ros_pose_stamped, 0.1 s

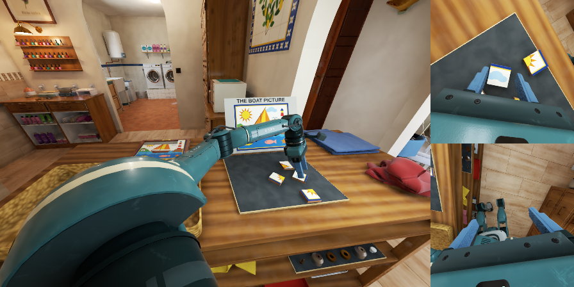R 357 -214 398, 0 0 -100, 0 -100 0, 110. L 625 261 52, 13 -42 -90, -95 -32 1, 58. Base. Head 57 30. Camera 79 76 442, 47 73 -50, 84 -55 0
right_pose: {position: {x: 0.3571, y: -0.2144, z: 0.3982}, orientation: {x: -1.000, y: 0.000, z: 0.000, w: 0.000}}
right_gripper: {position: 0.1100}
left_pose: {position: {x: 0.6255, y: 0.2610, z: 0.0516}, orientation: {x: 0.792, y: -0.567, z: 0.181, w: 0.136}}
left_gripper: {position: 0.0581}
base: {forward: 0.0000, left: 0.0000, turn_left: 0.000}
head: {pan: 0.994, tilt: 0.523}

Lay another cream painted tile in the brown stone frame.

left_pose: {position: {x: 0.6258, y: 0.2616, z: 0.0507}, orientation: {x: 0.792, y: -0.567, z: 0.181, w: 0.136}}
base: {forward: 0.0001, left: 0.0000, turn_left: 0.000}
